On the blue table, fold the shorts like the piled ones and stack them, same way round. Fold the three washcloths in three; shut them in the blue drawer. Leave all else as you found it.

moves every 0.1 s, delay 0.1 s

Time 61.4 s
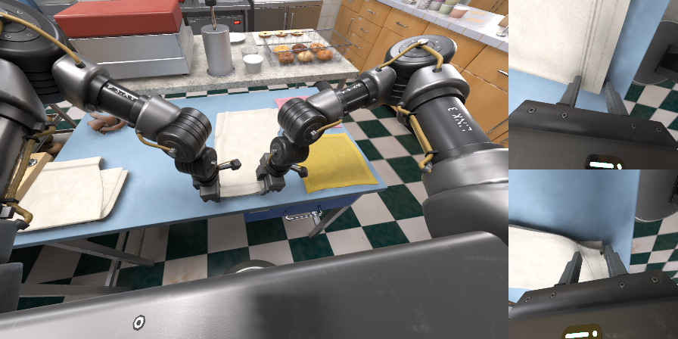C554 R507630325471595507515512402044e580540340 L471630319504599513516512402044e420524317 E491554

R500505500 L500505500
R500505500 L500505500
R500504500 L500504500
R500504500 L500504500
R500504500
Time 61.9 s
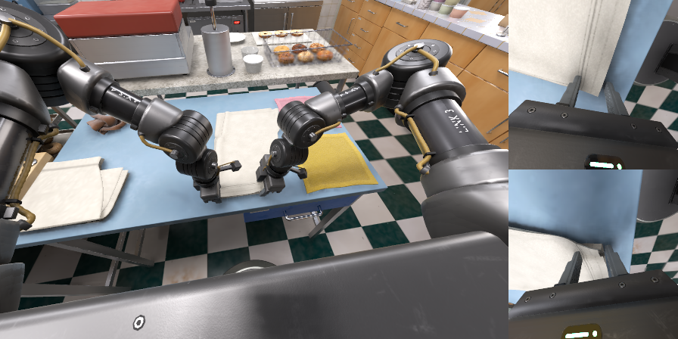C554 R507632325471595508515512402043e580542340 L470632319504599513516512402044e420526317 E491554

hold
hold
R500503500
hold
L500503500
hold
L500502500
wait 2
R500502500501500500497 L500503500500500500497
R499503501 L499503501501500500500
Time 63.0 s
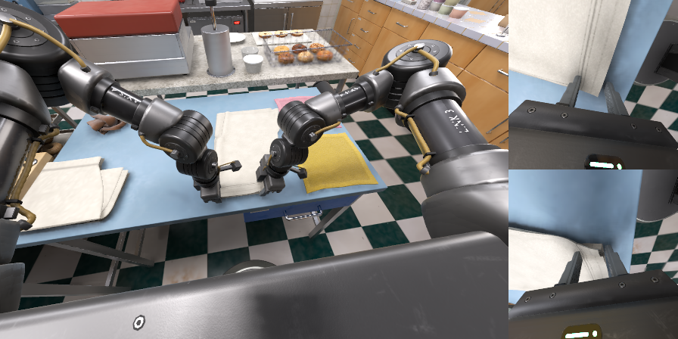C554 R507631325471595507515512402043e580542340 L471632319503599513515513402044e420526317 E491554

R499503502502500501493 L499503502502500500493
R499503504 L499503503502500500500
R499503504502500500495 L499503503502500500495
R499503505502500500500 L499503504502500500500
R499503505502500500496 L499503504502500500496
